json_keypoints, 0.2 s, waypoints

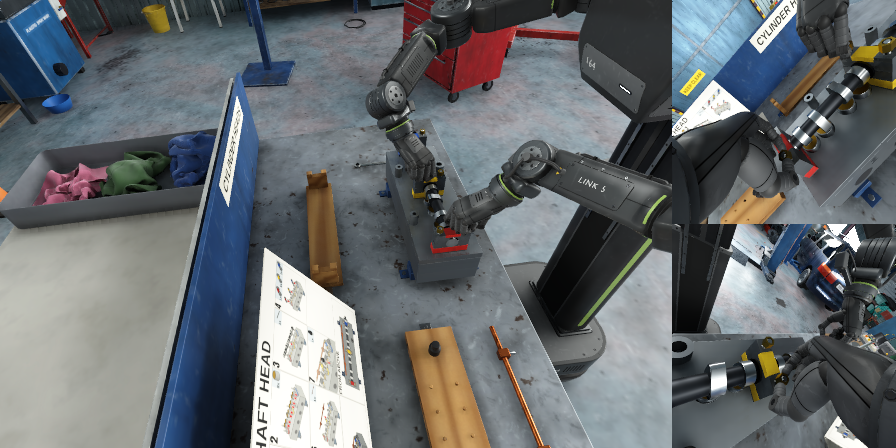R 499 4 181, 0 0 -100, -60 80 1, 5, tips 15 27 91, 15 51 92, 5 36 62, -8 34 55, -18 32 50. L 447 182 181, -1 0 -100, -99 15 1, 4, tips 15 -27 91, 15 -52 92, 5 -36 62, -9 -33 55, -18 -33 50. Base. Camera 710 674 773, 0 -68 -73, -99 9 -9
{"right": {"points": [499.6, 3.4, 300.6, 506.6, -5.9, 180.5, 491.8, 13.7, 180.7], "thumb": [14.7, 26.6, 90.8], "index": [15.1, 51.3, 92.5], "middle": [5.4, 36.2, 61.8], "ring": [-8.1, 34.0, 55.2], "little": [-17.5, 32.3, 50.4]}, "left": {"points": [448.3, 181.3, 301.0, 434.6, 183.4, 181.2, 458.6, 179.7, 180.8], "thumb": [14.9, -27.1, 90.6], "index": [15.2, -51.7, 91.9], "middle": [5.4, -36.2, 62.2], "ring": [-8.7, -33.4, 55.3], "little": [-18.0, -33.2, 49.8]}, "base": [0.0, 0.0, 0.000]}

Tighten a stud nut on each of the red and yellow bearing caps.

{"right": {"points": [499.7, 5.2, 302.6, 506.3, -1.4, 182.6, 492.4, 13.2, 182.7], "thumb": [15.7, 40.6, 82.8], "index": [18.1, 35.3, 82.5], "middle": [5.4, 36.2, 59.8], "ring": [-8.1, 34.0, 53.2], "little": [-17.5, 32.3, 48.4]}, "left": {"points": [447.8, 181.4, 303.0, 438.6, 181.7, 182.9, 458.6, 181.1, 183.1], "thumb": [14.8, -30.1, 88.6], "index": [16.2, -45.7, 88.9], "middle": [5.4, -36.2, 62.4], "ring": [-8.8, -33.4, 55.5], "little": [-17.8, -33.2, 49.8]}, "base": [-0.5, -0.4, 0.000]}
